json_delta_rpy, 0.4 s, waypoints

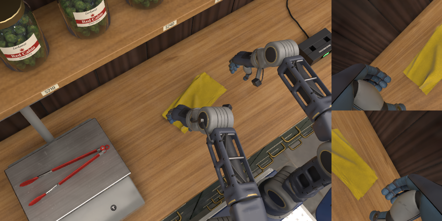R 582 -195 135, -7 -5 -100, 97 23 -8, 35, tips 13 16 105, 17 63 106, 3 63 106, -11 63 102. L 542 71 137, -1 0 -100, -98 -22 1, 46, tips 13 -10 104, 18 -68 105, 3 -68 106, -10 -69 102. Camera 216 371 1099, 37 -26 -89, -57 -82 1

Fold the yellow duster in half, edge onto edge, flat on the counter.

{"done": true}
